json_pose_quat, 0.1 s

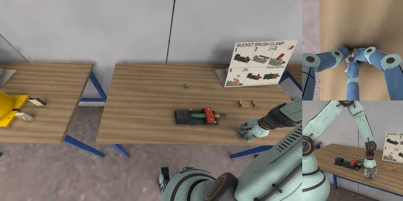R 252 -327 15, -1 -1 -100, 94 -35 -1, 11, tips 0 -15 146, 10 6 146, -12 8 146. Base. Camera 42 210 698, 54 0 -84, 0 -100 0
{"arm": {"position": [0.252, -0.327, 0.015], "rotation": [0.001, -0.820, -0.572, 0.006], "gripper": 0.011, "thumb": [0.000, -0.015, 0.146], "index": [0.010, 0.006, 0.146], "middle": [-0.012, 0.008, 0.146]}, "base": [0.000, 0.000, 0.000]}

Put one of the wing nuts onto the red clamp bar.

{"arm": {"position": [0.252, -0.327, 0.017], "rotation": [0.001, -0.813, -0.582, 0.006], "gripper": 0.000, "thumb": [0.000, -0.004, 0.141], "index": [-0.001, 0.000, 0.140], "middle": [0.001, -0.001, 0.139]}}
